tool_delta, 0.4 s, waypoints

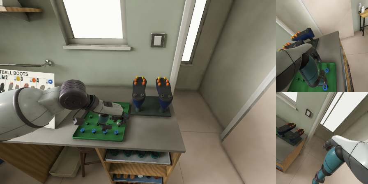R 449 44 202, 0 100 0, 5 0 100, 119, tips 21 -14 152, 30 130 154, 6 130 155. L -111 449 330, -1 100 0, -90 0 -43, 19, tips 24 -31 133, 25 -86 135, 8 -54 93. Base. Head 3 36. Camera 514, 0 59 81, 100 0 0

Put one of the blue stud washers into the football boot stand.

R500500500500500500500t500500500i500500500 L499500531500500500497t500497499i500503499m500500500 B500501499 E501500
